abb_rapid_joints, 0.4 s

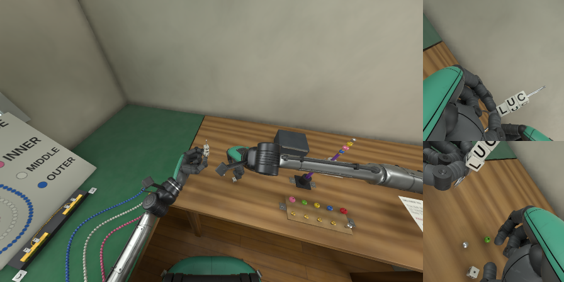R joints 73 53 -88 128 33 -68 68, 435 -79 831, 1 1 -100, 96 28 1, 14, tips 17 26 106, 17 68 107, 6 43 74, -10 40 66, -21 39 59. L joints -11 8 -14 111 112 -23 -11, 451 12 892, 25 -95 19, -97 -26 0, 0, tips 18 -37 106, 19 -55 108, 7 -44 67, -10 -42 60, -22 -41 54. Torso joints 230. Base. Head 0 38. Camera 147 0 1281, 69 0 -72, 0 -100 0
T_ROB_R: MoveAbsJ [73.0,52.7,-87.8,128.0,32.8,-67.8,67.9], vmax, fine, tool0;
T_ROB_R: g_MoveTo 14.1;
T_ROB_R: Set_thumb [17.4,26.3,106.4];
T_ROB_R: Set_index [17.2,67.6,107.4];
T_ROB_R: Set_middle [6.4,43.3,74.0];
T_ROB_R: Set_ring [-10.3,40.5,65.7];
T_ROB_R: Set_little [-21.3,39.4,59.4];
T_ROB_L: MoveAbsJ [-10.5,8.0,-13.8,111.4,112.3,-22.8,-10.6], vmax, fine, tool0;
T_ROB_L: g_MoveTo 0.0;
T_ROB_L: Set_thumb [18.1,-36.7,106.3];
T_ROB_L: Set_index [18.6,-55.5,108.1];
T_ROB_L: Set_middle [6.7,-44.3,66.7];
T_ROB_L: Set_ring [-10.0,-41.8,59.7];
T_ROB_L: Set_little [-21.8,-40.6,54.1];
Set_torso [229.9];
Set_base [0.0,0.0,0.0];
Set_head [0.1,38.0];

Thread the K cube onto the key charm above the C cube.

T_ROB_R: MoveAbsJ [67.5,53.2,-91.8,125.0,23.7,-63.6,71.4], vmax, fine, tool0;
T_ROB_R: g_MoveTo 14.6;
T_ROB_R: Set_thumb [17.4,26.1,106.4];
T_ROB_R: Set_index [17.1,67.6,107.4];
T_ROB_R: Set_middle [6.4,43.2,73.9];
T_ROB_R: Set_ring [-10.3,40.3,65.7];
T_ROB_R: Set_little [-20.9,39.5,59.6];
T_ROB_L: MoveAbsJ [-10.6,8.0,-13.9,111.5,112.3,-22.7,-10.5], vmax, fine, tool0;
T_ROB_L: Set_thumb [17.8,-39.7,104.4];
T_ROB_L: Set_index [18.9,-52.9,106.7];
T_ROB_L: Set_middle [6.6,-44.4,66.3];
T_ROB_L: Set_ring [-10.0,-41.8,59.9];
T_ROB_L: Set_little [-21.5,-40.6,54.2];
